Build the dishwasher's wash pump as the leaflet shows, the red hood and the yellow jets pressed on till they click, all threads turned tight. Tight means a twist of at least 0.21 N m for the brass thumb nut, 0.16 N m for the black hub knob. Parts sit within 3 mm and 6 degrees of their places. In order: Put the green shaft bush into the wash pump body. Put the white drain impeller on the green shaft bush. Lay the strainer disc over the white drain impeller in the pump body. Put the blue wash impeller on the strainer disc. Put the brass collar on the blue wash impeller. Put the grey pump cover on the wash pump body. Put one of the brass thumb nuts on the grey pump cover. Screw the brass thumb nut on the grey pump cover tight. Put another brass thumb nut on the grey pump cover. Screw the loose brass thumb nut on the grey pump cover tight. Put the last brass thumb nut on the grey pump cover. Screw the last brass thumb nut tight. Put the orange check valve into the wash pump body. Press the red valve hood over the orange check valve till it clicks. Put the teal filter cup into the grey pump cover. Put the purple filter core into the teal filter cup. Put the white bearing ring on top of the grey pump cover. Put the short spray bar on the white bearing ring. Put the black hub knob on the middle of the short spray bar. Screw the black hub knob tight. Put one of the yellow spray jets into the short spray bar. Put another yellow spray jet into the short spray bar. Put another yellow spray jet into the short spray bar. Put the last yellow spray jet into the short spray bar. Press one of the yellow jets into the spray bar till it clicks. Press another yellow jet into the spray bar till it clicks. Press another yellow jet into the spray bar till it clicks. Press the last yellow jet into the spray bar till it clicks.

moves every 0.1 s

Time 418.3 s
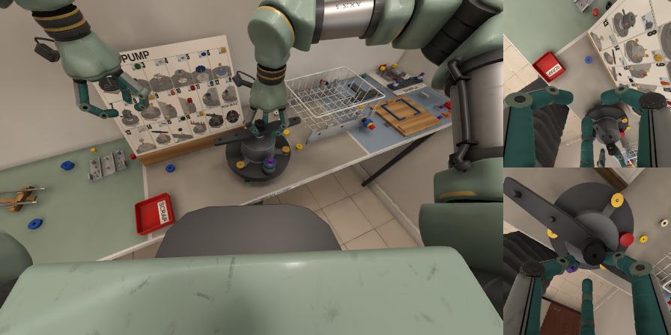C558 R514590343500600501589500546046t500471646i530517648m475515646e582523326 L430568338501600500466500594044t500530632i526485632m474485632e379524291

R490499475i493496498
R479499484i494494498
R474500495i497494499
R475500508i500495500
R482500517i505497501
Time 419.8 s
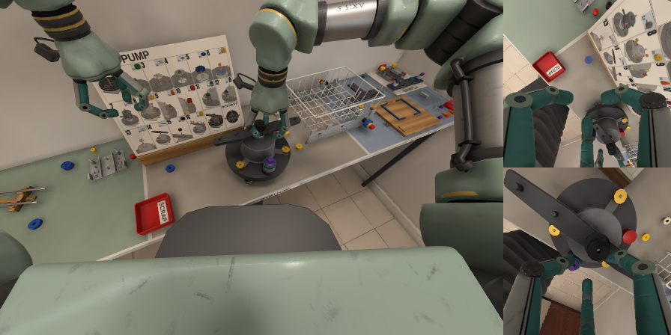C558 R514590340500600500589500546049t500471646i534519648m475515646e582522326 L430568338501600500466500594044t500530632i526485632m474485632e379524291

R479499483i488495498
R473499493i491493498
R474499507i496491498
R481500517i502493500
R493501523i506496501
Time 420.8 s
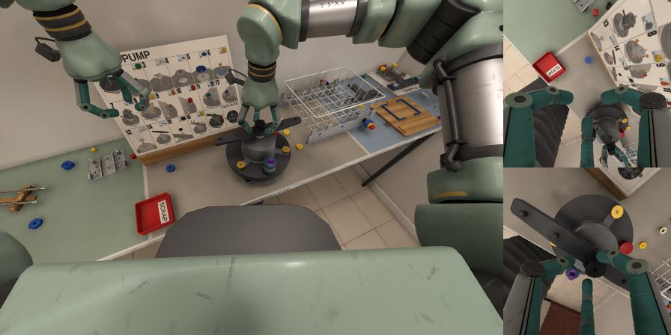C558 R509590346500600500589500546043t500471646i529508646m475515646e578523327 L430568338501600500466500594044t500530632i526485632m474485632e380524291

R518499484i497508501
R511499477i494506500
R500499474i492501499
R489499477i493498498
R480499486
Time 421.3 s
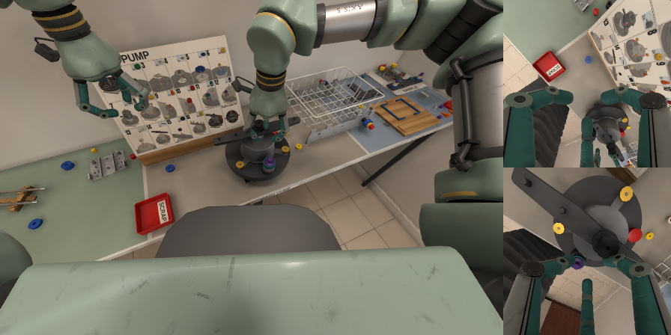C558 R512590338500600500589500546045t500471646i526520648m475515646e581522326 L430568338501600500466500594044t500530632i526485632m474485632e379524291

R475499496i496496499
R476499508i499495499
R482500518i504495501
R493501523i508497502
R505502524i511500504
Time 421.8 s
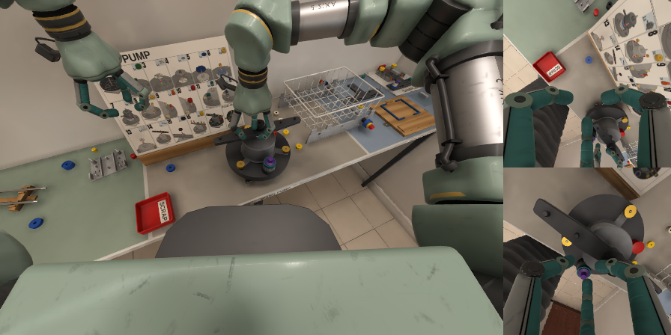C558 R504589341500600500589500546036t500471646i516512643m475515646e573522329 L430568339501600500466500594044t500530632i526485632m474485632e380524292

R515501519i513501504
R520500514i512504504
R516499511i509505502
R510498510i505504501
R503497507i498503500
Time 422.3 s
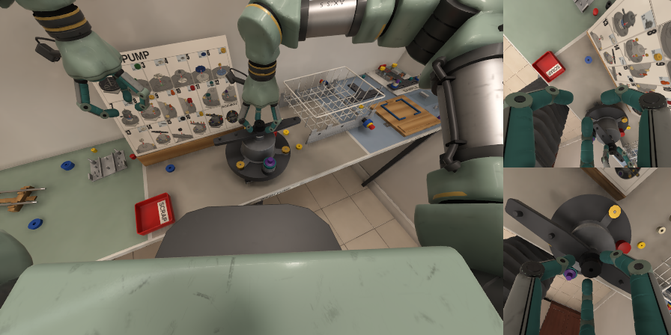C558 R509590348500600500589500546046t500471646i531513648m475515646e576523328 L430568338501600500466500594044t500530632i526485632m474485632e379524291

Ri495502499
Ri494501499
R501499499
hold
R502499497
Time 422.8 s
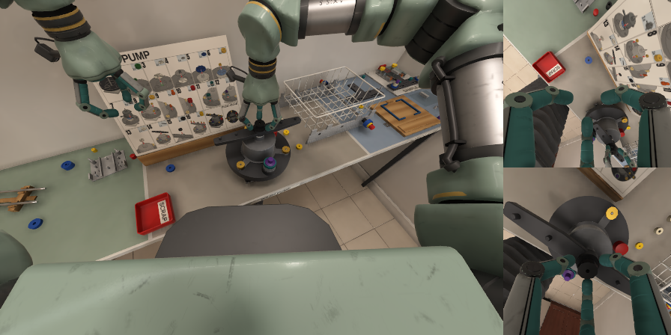C558 R509590349500600500589500546043t500471646i526515647m475515646e576523328 L430568338501600500466500594044t500530632i526485632m474485632e379524291

R501500493
R502500489
R509500487
R515499487
R516499482i496500499
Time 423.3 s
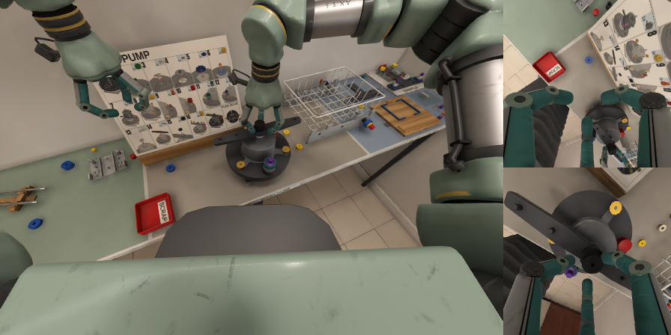C558 R512590346500600500589500546046t500471646i531515648m475515646e580522327 L430568338501600500466500594044t500530632i526485632m474485632e379524291

R511499477i493499499
R501500474i492498498
R490499476i492495498
R480499485i494494498
R475499495
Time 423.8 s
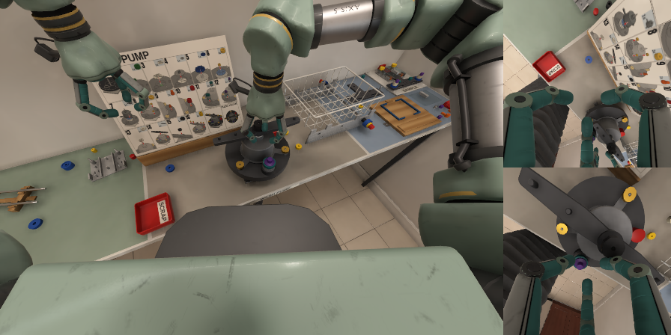C558 R511590337500600500589500546041t500471646i520518646m475515646e579522327 L430568338501600500466500594044t500530632i526485632m474485632e379524292

R476500508
R483501518i504497501
R494501523i506498502
R506500522i508501502
R515499516i508503502
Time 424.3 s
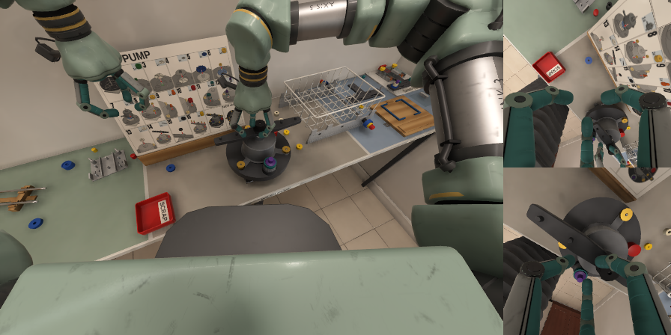C558 R504590343500600500589500546039t500471646i521510645m475515646e574522328 L430568338501600500466500594044t500530632i526485632m474485632e380524292

R520498509i505504501
R523498501i504505502
R523499493i500507501
R518499484
R511499477i494502499
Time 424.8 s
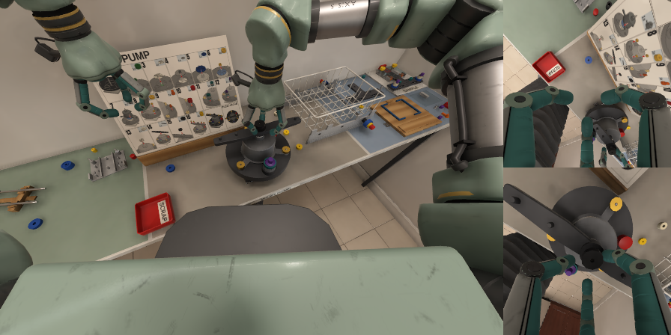C558 R513590344500600500589500546047t500471646i533515648m475515646e581522326 L430568338501600500466500594044t500530632i526485632m474485632e379524291

R500499474i491501499
R490499475i490498498
R480499483i491495498
R474499494i493494498
R475499507i497494499
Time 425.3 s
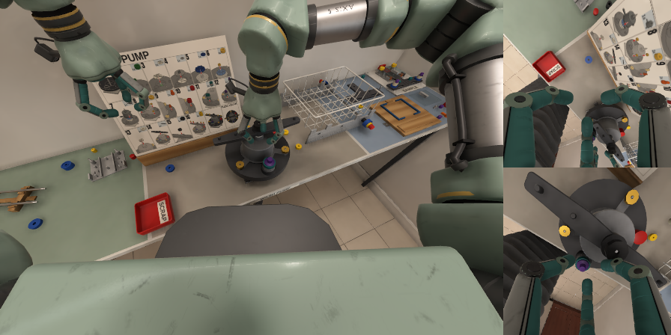C558 R508590337500600500589500545040t500471646i518519645m475515646e577522327 L430568338501600500466500594044t500530632i526485632m474485632e379524292

R482500517i503495501
R494501522i507497502
R505501523i510500503
R514501518i513501504
R521500511i512506504
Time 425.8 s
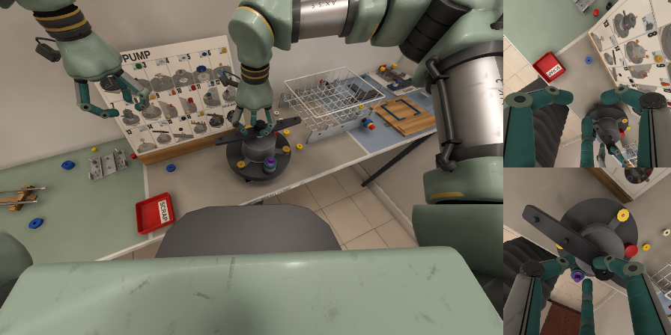C558 R505590345500600500589500546036t500471646i519508644m475515646e574522328 L430568339501600500466500594044t500530632i526485632m474485632e380524292

R524499501i510506503
R523499492i504508502
R518499483i499507500
R510498477i497503500
R499498475i494501499
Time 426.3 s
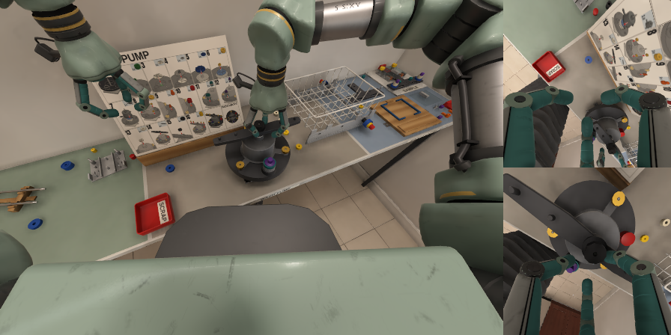C558 R514590342500600500589500546048t500471646i532518648m475515646e582522326 L430568338501600500466500594044t500530632i526485632m474485632e379524291

R489499477i494498499
R480499485i492495498
R475499494i492492498
R475499506i493488498
R478497514i495481498
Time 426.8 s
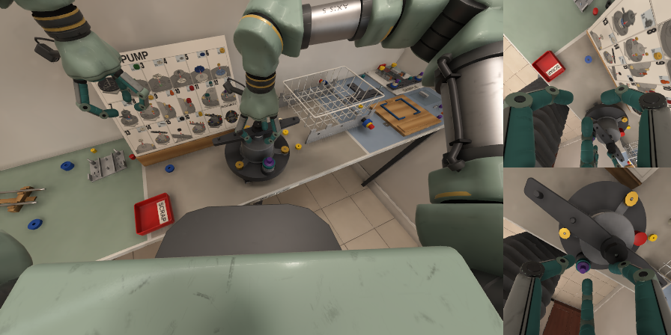C558 R508590337501600500590500544050t500471646i522534646m475515646e575522327 L430568338501600500466500594044t500530632i526485632m474485632e378524291

R486489517i500475499
R493482517i507473500
R503484523i515479502
R513491525i512492502
R515499518i506504502
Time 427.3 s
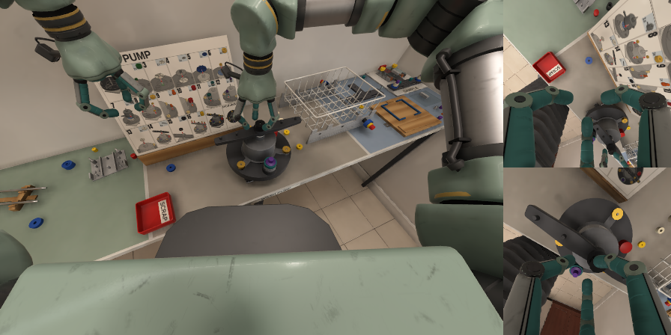C558 R508585347500600500589500546038t500471646i522507644m475515646e576519327 L430568338501600500466500594044t500530632i526485632m474485632e380524292

R510505507i503507502
R505510500
R501513498i501503501
hold
R499504499
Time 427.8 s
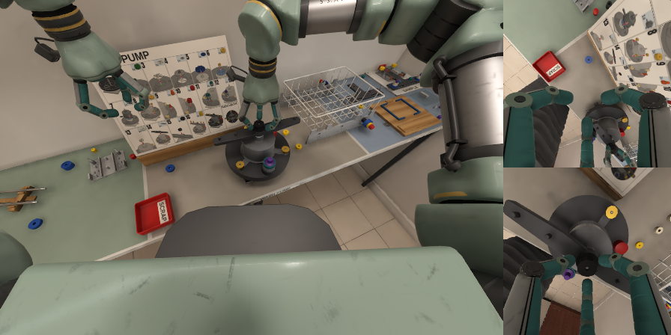C558 R509590349500600500589500546042t500471646i525514647m475515646e576522328 L430568338501600500466500594044t500530632i526485632m474485632e379524291

R500500499
hold
hold
Rt500504500i495498500m504497500
Rt500510500m508495500
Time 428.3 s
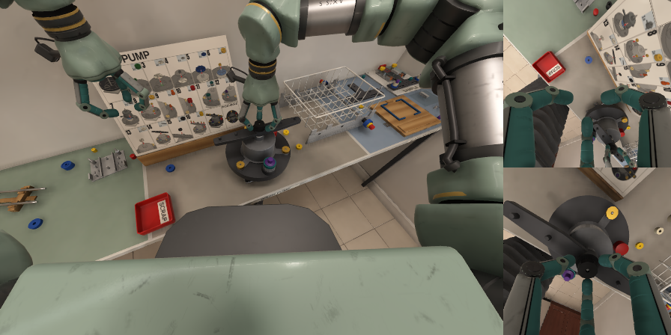C558 R509590349500600500589500546041t500472646i524514647m476514646e576522328 L430568338501600500466500594044t500530632i526485632m474485632e379524291

Rt500504500i495497500m504497500
Rt500504500i495497500m504498500
Rt500501500i499499499m501499499
Rt500515494i482489490m520489490
Rt500527485i468481476m534481476
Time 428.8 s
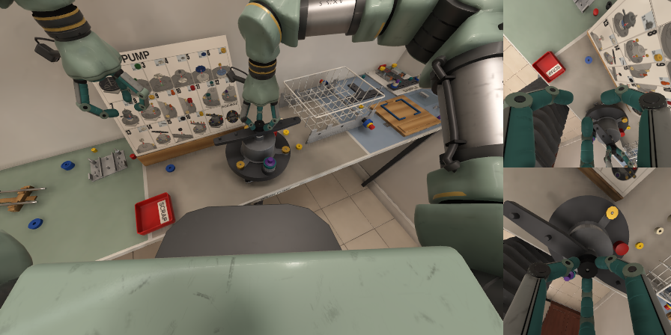C558 R509590349500600500589500546026t500480646i519511646m481511646e576522328 L430568338501600500466500594044t500530632i526485632m474485632e379524291

Rt500529482i465480472m536479471
R501498499500501500500t500526484i467481475m534482474
R501498499500504500500t500524486i469482477m532483477
R502498500500508500500t500520489i473484482m527486482
R502497500500510500500
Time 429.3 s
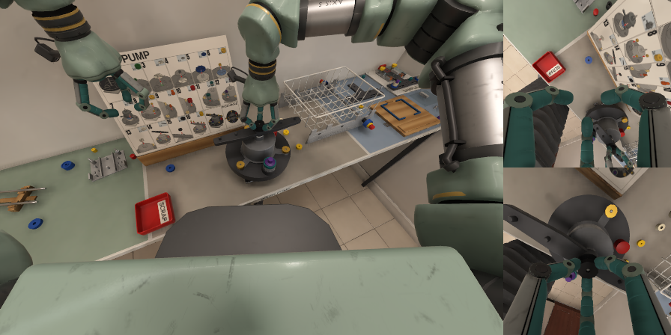C558 R509590349500600500591500540024t500481645i519510645m483510646e576523328 L430568338501600500466500594044t500530632i526485632m474485632e379524291

R502498500501511500500t500521489i471484481m528485481
R501498500501511500500t500524486i468483477m531482477e501507502
R501498500501511501500t500527483i464482473m533480473
R501498500500509501500t500528482i462482471m533479472
R501498500500506500500i462483471
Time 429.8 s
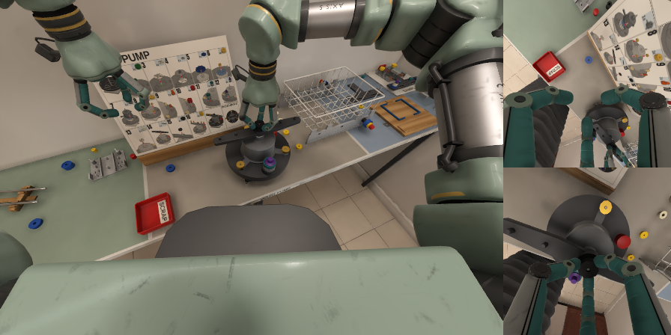C558 R509590349500600500596500526023t500481645i520508645m485511645e577525328 L430568338501600500466500594044t500530632i526485632m474485632e379524292

R501497501500505500500t500528483i462484472m531478473
R502497501500505500500
R501499499500499500500
Ri461484470m532477472
Ri461484471
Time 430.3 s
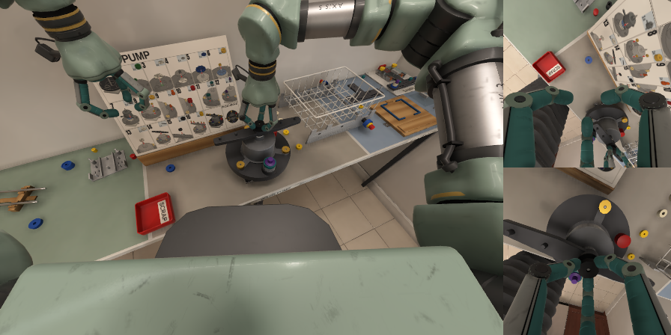C558 R509591349500600500597500526023t500482645i520509645m485511645e576525328 L430568338501600500466500594044t500530632i526485632m474485632e379524291

hold
hold
R501499499500505500500
R501499499500509500500
R501499499500511500500t501527483i461485472m531477473
R501499499500511500500
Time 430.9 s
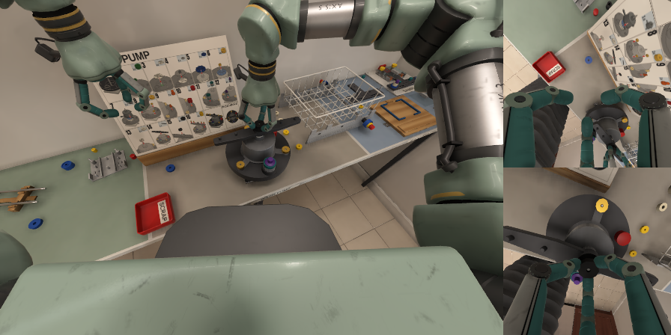C558 R509591349500600500599500517023t500482645i520509645m485511645e576525328 L430568338501600500466500594044t500530632i526485632m474485632e379524291

hold
R501499499500504500500
Rt501528483i460485471m532477472
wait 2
R502498499t500515492i477491488m518486488
R502497499t500499500i499500500m501500500
R502496499t500499500i501501500m499501500
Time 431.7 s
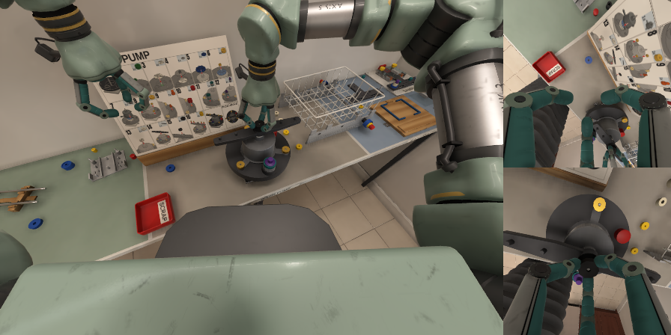C558 R509590349500600500599500512024t500481645i520509646m485511645e576525328 L430568338501600500466500594044t500530632i526485632m474485632e379524291

R501494499t500498500i501502500m498501500
R500488499t500498500i502502500m497501500
R497481499t500494500i504504500m493503500
R488479499t500493500m493503500
R477482499t500494501m494502501
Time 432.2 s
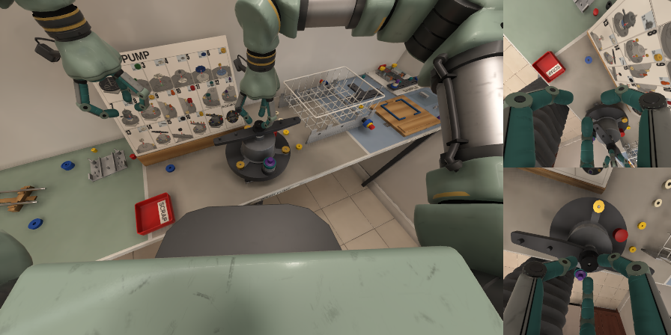C558 R508585349500600500599500512038t500474646i525513646m478514646e575521327 L430568338501600500466500594044t500530632i526485632m474485632e379524291

R468490499i501502501
R465497499
R471501499i500501500m499500500
R480501499
R491500499
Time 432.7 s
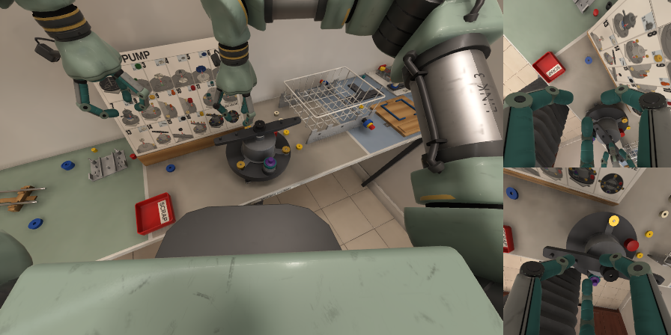C558 R494583349501600500599499512044t500470646i526515647m475515647e562520329 L430568338501600500466500594044t500530632i526485632m474485632e380524291

hold
hold
R501499498
hold
B500501501
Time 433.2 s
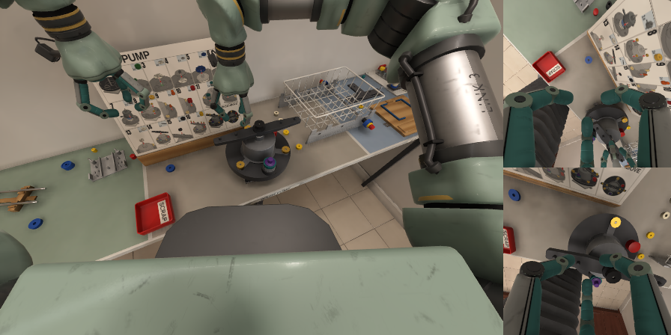C558 R493583349500600500599500512044t500470646i526515646m474515647e560520329 L430568338501600500466500594044t500530632i526485632m474485632e379524291

R501499499 B500504508
B499512520
B497521535
B496529548
B495534559
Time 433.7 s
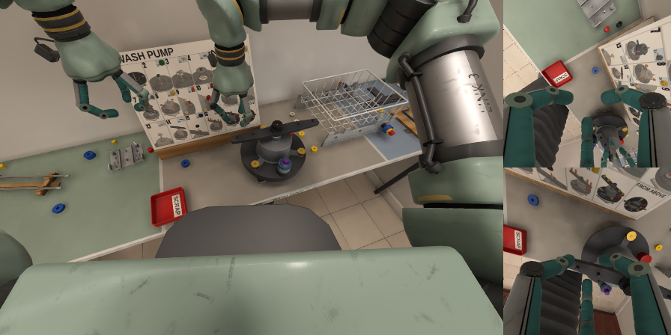C558 R492583349500600500599500512044t500470646i526515646m474515647e558520328 L429568338500600500466500594044t500530632i526485632m474485632e377524290

B494539567
B493542571
B493543573
B494542572
B494539567
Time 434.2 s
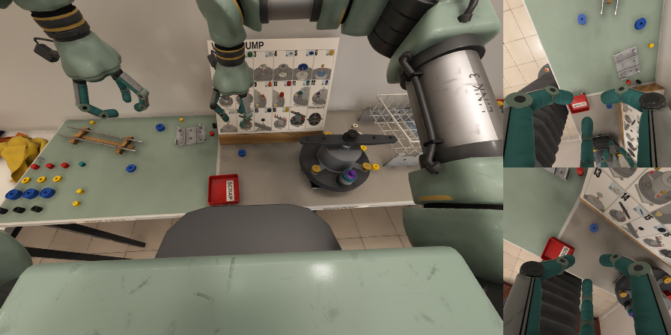C558 R493583349501600500599499512044t500470646i526515646m474515647e561520329 L430568338501600500466500594044t500530632i526485632m474485632e380524291

B495534559
B496528548
B497521536
B498513522
B500505510
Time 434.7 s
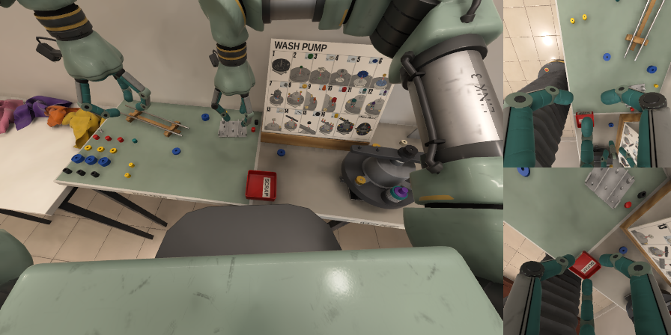C558 R494583349501600500599499512044t500470646i526515646m474515647e563520329 L431568338501600500466500594044t500530632i526485632m474485632e382524292

B503505510
B506511522
B509520537
B511528550
B513534561
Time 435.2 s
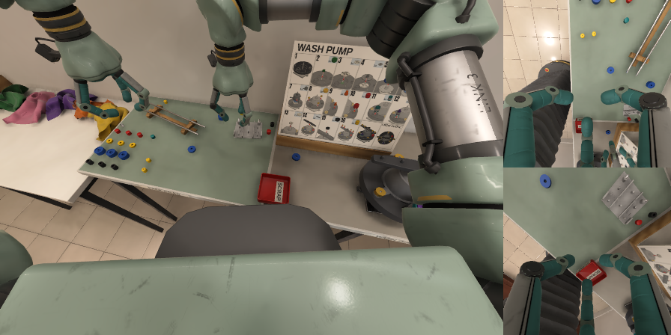C558 R492583349500600500599500512044t500470646i526515646m474515647e557521329 L429568338500600500466500594044t500530632i526485632m474485632e376524291

B514538569
B515540572
B515540573
B515538571
B514535565
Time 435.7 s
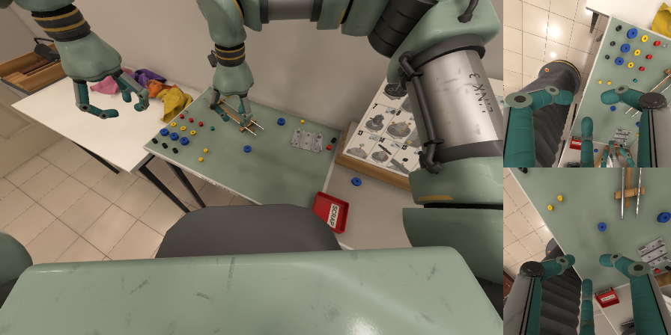C558 R493583349501600500599499512044t500470646i526515646m474515647e561520328 L430568338501600500466500594044t500530632i526485632m474485632e380524291

B512531557
B510525546
B507518533
B504510519
hold
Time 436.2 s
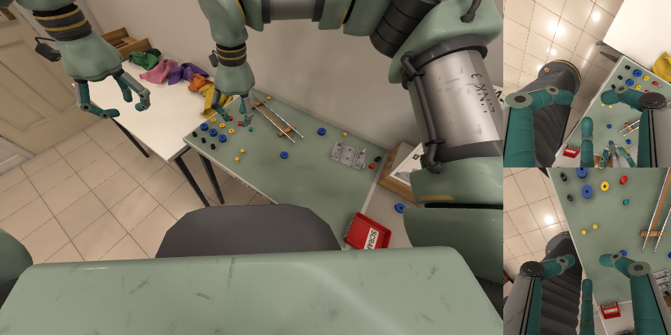C558 R494583349501600500599499512044t500470646i526515646m474515647e563520328 L431568338501600500466501594044t500530632i526485632m474485632e382524291

hold
hold
hold
R496500499500500500500
hold
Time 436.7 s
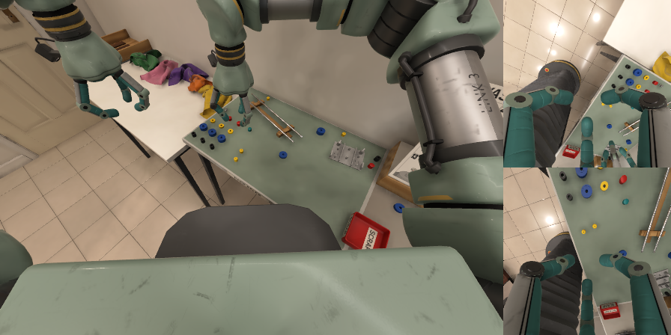C558 R493583349500600500599500512044t500470646i526515646m474515647e560521329 L430568338501600500466500594044t500530632i526485632m474485632e379524291

hold
hold
hold
hold
hold
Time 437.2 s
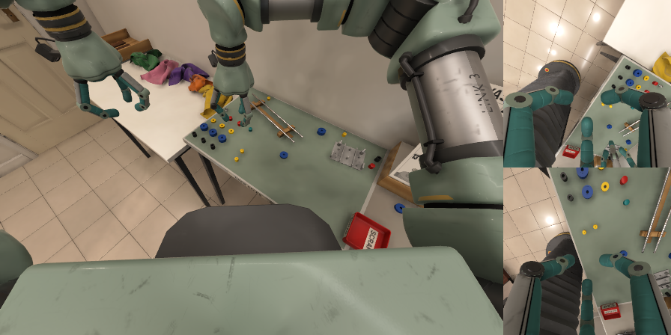C558 R493583349500600500599500512044t500470646i526515646m474515647e561521329 L430568338501600500466500594044t500530632i526485632m474485632e379524291

hold
R497506499500497500500t500505500i496498500m504497500
R493516500500492500500
R492533500500484500500t500505500i496498500m504498500
R493546500500476500500t500505500i496498500m504498500
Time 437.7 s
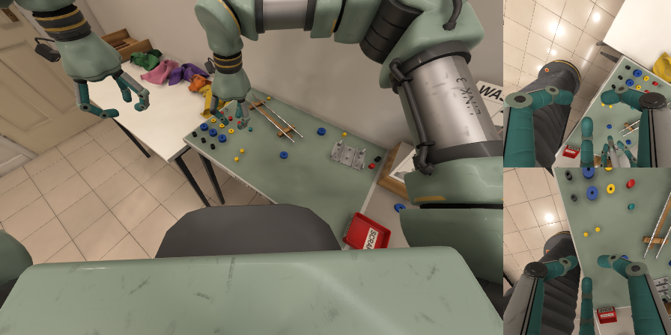C558 R491589350500600500598500521035t500475646i523513646m478512647e558524330 L430568338501600500466500594044t500530632i526485632m474485632e379524291

R495557499500469500500t500504500i496498500m504498500
R496560499501465501500t500501500i498499500m501499500
R499557499501468501500t500508497i489494495m511494495
R500548499500474500500t500501500i498499500m502499500
R501534499500483500500t500507497i491495496m510495496
